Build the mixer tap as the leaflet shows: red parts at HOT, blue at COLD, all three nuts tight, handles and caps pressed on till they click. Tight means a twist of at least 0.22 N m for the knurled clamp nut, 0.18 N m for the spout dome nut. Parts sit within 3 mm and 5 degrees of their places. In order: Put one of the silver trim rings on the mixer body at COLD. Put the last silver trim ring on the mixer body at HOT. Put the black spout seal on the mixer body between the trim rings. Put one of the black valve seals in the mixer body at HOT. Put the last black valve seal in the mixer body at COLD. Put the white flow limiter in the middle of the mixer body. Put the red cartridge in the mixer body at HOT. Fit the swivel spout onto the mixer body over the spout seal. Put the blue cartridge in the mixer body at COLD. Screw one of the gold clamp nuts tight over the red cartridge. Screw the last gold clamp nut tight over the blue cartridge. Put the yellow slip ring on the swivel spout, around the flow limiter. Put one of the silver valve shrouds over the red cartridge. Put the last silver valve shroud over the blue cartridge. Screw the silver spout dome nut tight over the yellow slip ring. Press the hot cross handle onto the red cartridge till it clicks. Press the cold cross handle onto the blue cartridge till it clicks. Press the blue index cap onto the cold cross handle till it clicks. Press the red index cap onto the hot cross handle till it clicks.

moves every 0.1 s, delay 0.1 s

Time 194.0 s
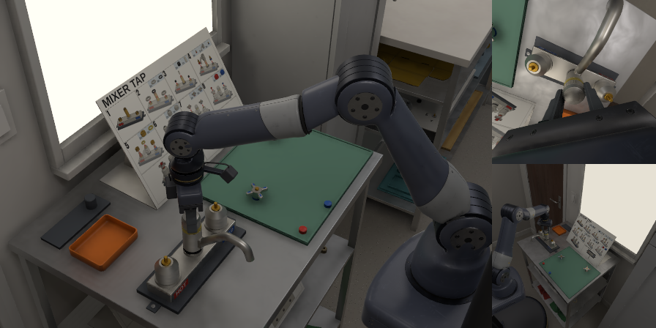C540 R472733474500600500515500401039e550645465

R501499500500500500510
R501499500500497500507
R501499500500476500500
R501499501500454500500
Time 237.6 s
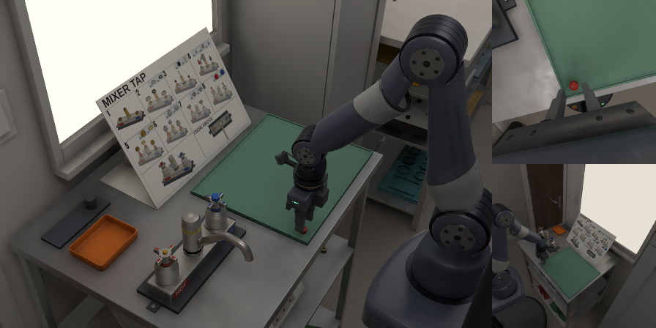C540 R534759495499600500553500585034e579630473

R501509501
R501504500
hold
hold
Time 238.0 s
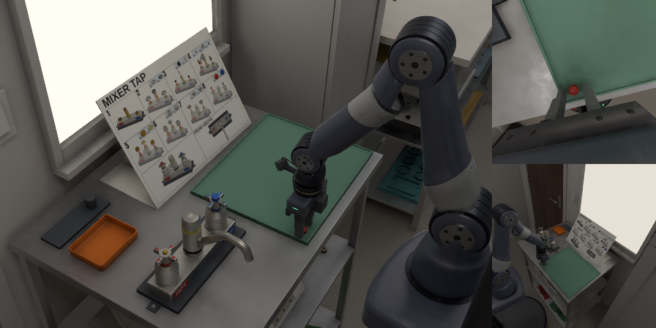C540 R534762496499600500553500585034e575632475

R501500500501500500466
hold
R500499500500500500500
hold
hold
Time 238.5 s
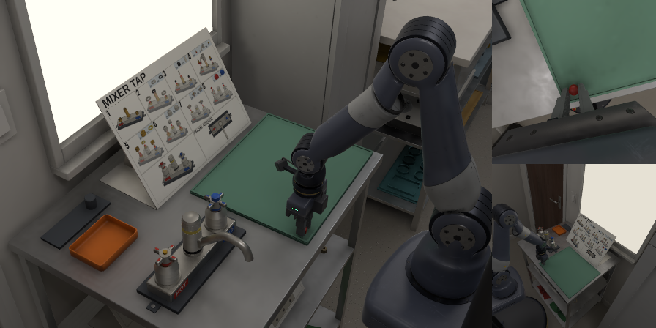C540 R534762495499600501553500585018e575632475

R501500500
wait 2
R500484499
R497468498
R489454493
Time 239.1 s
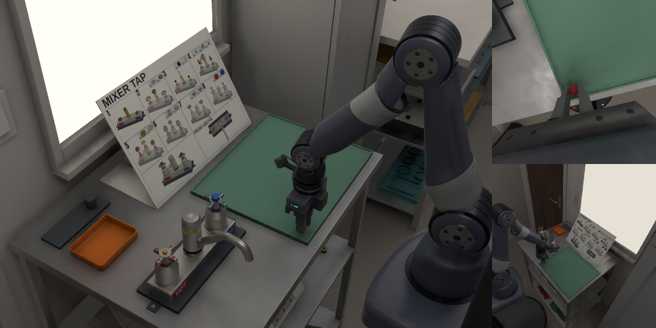C540 R534757495499600501553500585018e577631474

R479450488
R467451482
R459459477
R453468473
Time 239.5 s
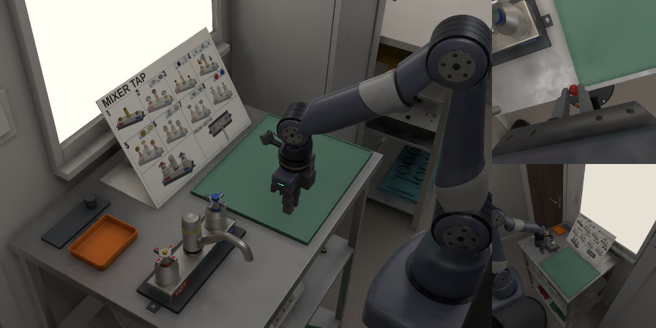C540 R523737489499600501553500585018e587627467

R449475471
R447482471
R446488470
R445492469
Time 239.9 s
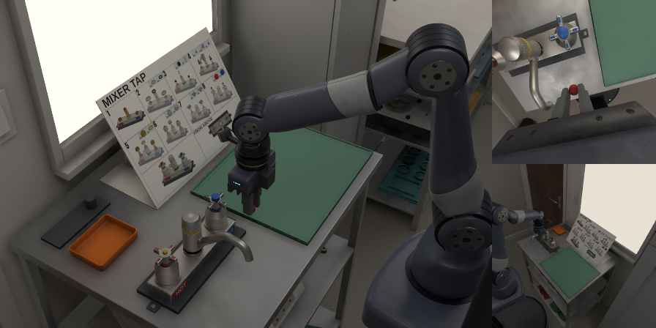C540 R498726475500600501553500585018e573631464

R444496469
R445500470
R447503471
R454506474
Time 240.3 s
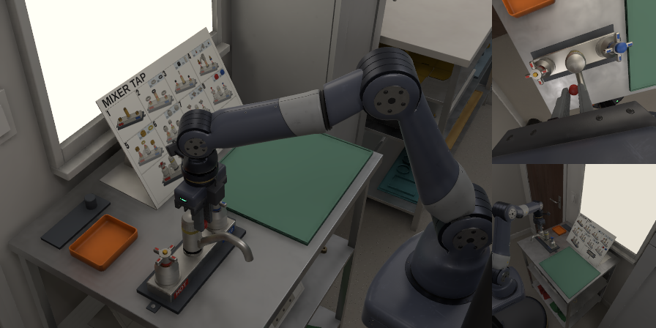C540 R476725463500600501553500585018e559639461

R461509478
R473511485
R484510491
R494506496
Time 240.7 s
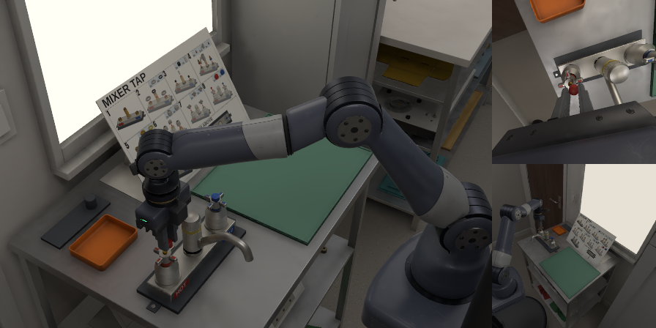C540 R461729455500600500553500585018e544650457

hold
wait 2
R501499501
hold
R501500501
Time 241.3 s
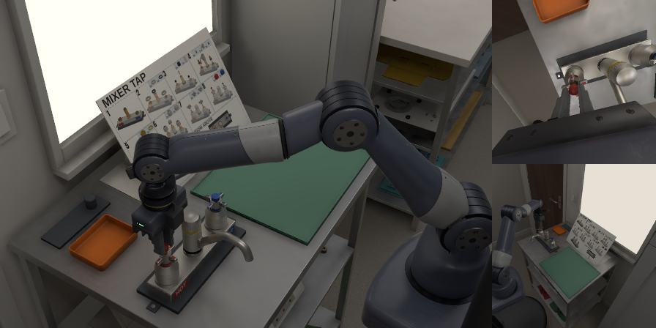C540 R460731454499600500553500585018e543652457

R501502501
R501504501
R502504501
R502504500
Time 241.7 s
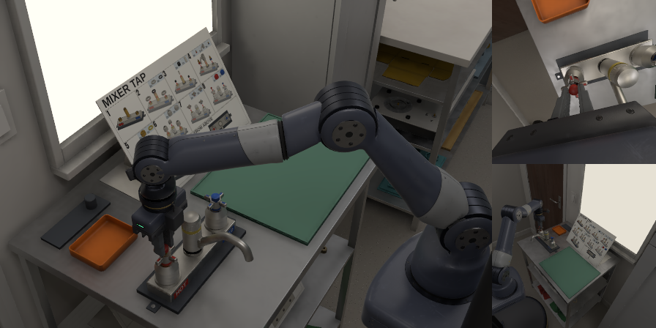C540 R460732455499600500553500585018e542652457

R501504500
R501505500
R501505500
R501506500
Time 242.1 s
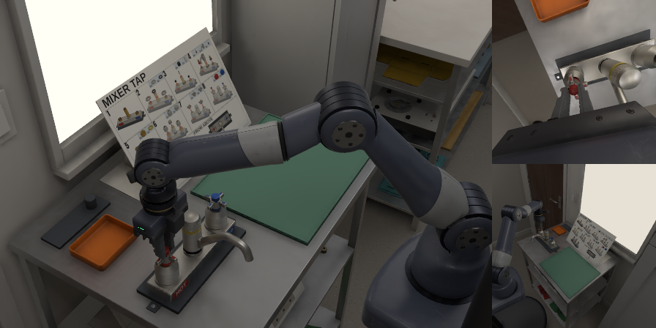C540 R460733455499600500553500585018e542653457

R501508500
R501509501500500500500
R501510501
hold
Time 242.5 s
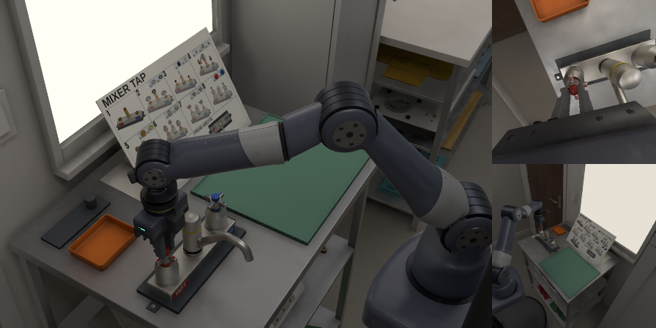C540 R460734455498600500553501585018e542653457

hold
R501504500
R501498500500500500500
R501497500
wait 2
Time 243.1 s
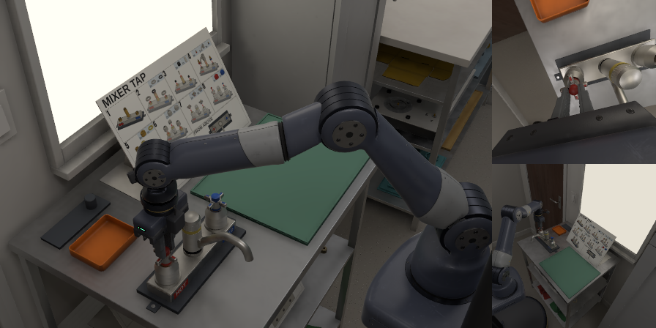C540 R460734455499600501553500585018e542652457

R501497500500500500513
hold
hold
hold
R502494501
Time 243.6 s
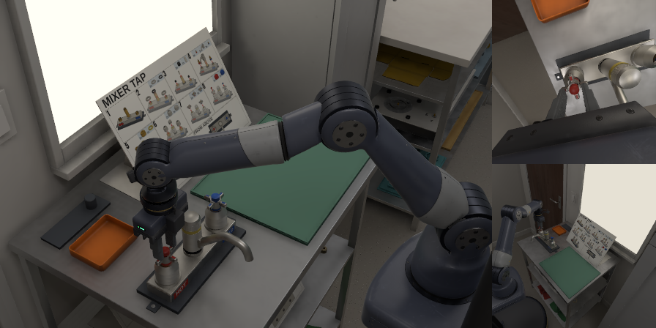C540 R460733454499600501553500585031e542652456

R502483500
R507471500
R517464500
R528461501
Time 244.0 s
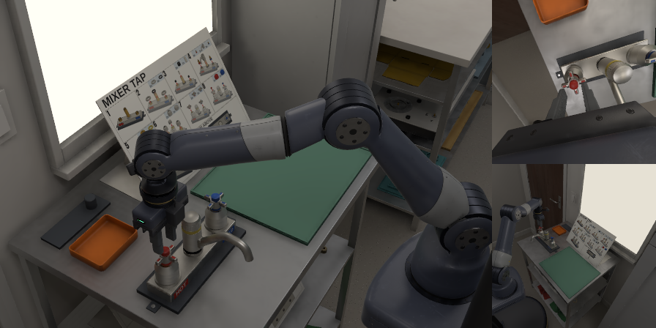C540 R462724454498600501553500585031e547648457

R538462502
R541467502
R539475501
R531487501
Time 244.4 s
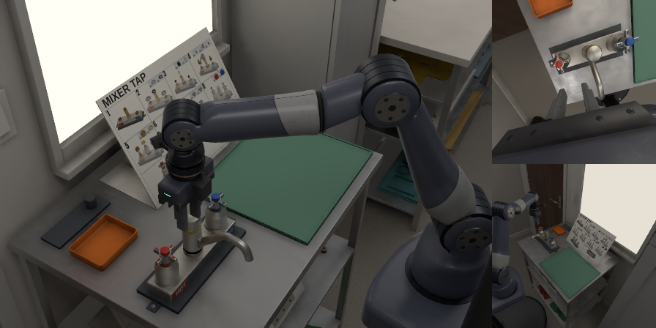C540 R477710455498600501553501585031e564636457

R521499501
R512504501
hold
hold
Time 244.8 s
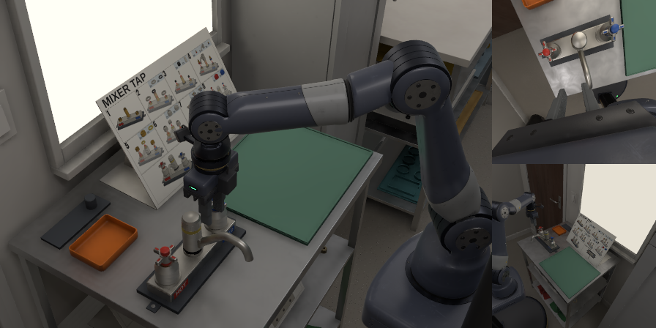C540 R485709455498600501553500585031e568633457

hold
hold
hold
hold
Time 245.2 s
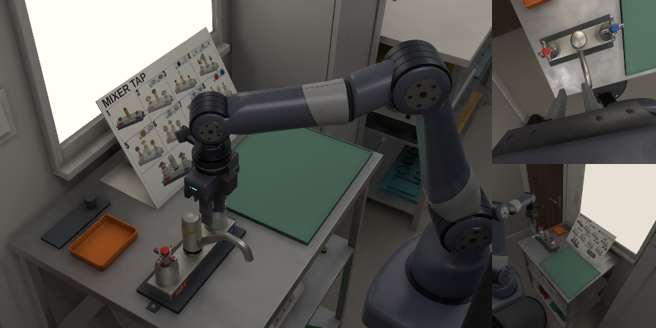C540 R485709455499600501553500585031e568633457

hold
hold
hold
hold
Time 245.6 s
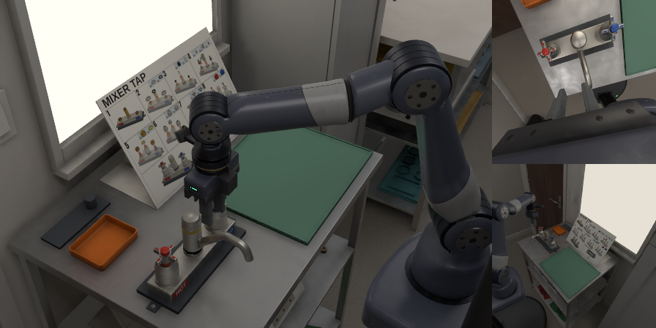C540 R485709455499600501553500585031e568633457

done
